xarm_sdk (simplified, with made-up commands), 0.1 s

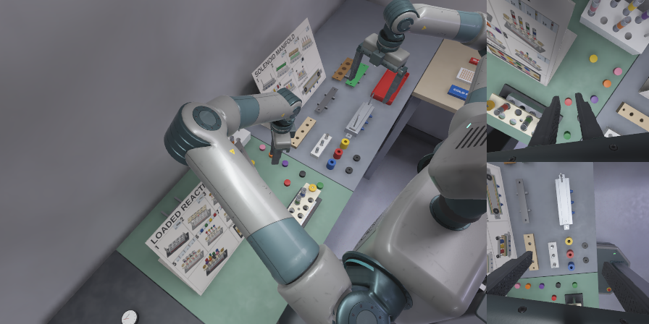R 405 -433 323, 0 0 -100, -100 8 0, 128. L 500 -81 187, 3 4 -100, 75 -66 0, 28. Base. Camera 153 405 1095, 38 -37 -85, -71 -70 -1
right.set_servo_cartesian([404.6, -432.8, 323.0, -179.9, 0.0, -94.6])
right.set_gripper_position(850)
left.set_servo_cartesian([500.3, -81.4, 187.4, -180.0, -2.7, 48.4])
left.set_gripper_position(186)
base.move(0.0, 0.0, 0.0)

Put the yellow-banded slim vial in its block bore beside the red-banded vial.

right.set_servo_cartesian([404.8, -432.8, 323.1, -180.0, 0.0, -94.6])
left.set_servo_cartesian([574.0, -77.0, 187.4, -180.2, -5.2, 37.2])
base.move(-0.2, -0.2, 0.0)
